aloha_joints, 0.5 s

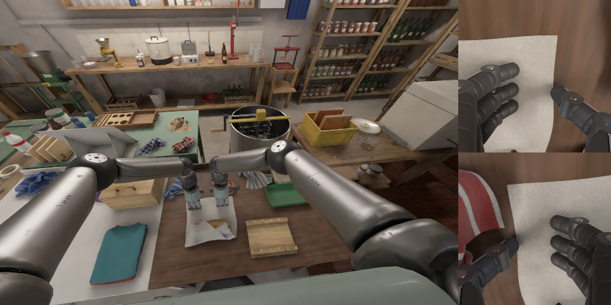R joints 74 -2 -124 58 -54 2 -24, 534 -13 18, 1 -1 -100, -100 -1 -1, 33, tips 0 -26 145, 23 25 147, 0 25 146, -23 25 146. L joints 75 17 -121 71 -53 -3 -32, 531 131 18, 0 0 -100, 100 0 0, 34, tips 0 27 145, 23 -25 147, 0 -25 146, -23 -25 147. Torso joints 891. Base. Camera 134 -8 818, 68 -8 -73, -11 -99 0
[1.309, 0.289, -2.106, 1.243, -0.919, -0.056, -0.567, 0.27, 0.000, 0.027, 0.145, 0.023, -0.025, 0.147, 0.000, -0.025, 0.146, -0.023, -0.025, 0.147, 1.299, -0.034, -2.168, 1.018, -0.938, 0.039, -0.427, 0.27, 0.000, -0.026, 0.145, 0.023, 0.025, 0.147, 0.000, 0.025, 0.146, -0.023, 0.025, 0.146, 0.891, 0.000, 0.000, 0.000]

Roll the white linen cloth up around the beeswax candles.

[1.304, 0.295, -2.107, 1.254, -0.910, -0.069, -0.564, 0.22, 0.000, 0.020, 0.143, 0.023, -0.020, 0.146, 0.000, -0.022, 0.146, -0.023, -0.022, 0.147, 1.295, -0.029, -2.168, 1.034, -0.935, 0.022, -0.418, 0.24, 0.000, -0.022, 0.144, 0.023, 0.023, 0.147, 0.000, 0.023, 0.146, -0.023, 0.024, 0.146, 0.890, 0.000, 0.000, 0.000]
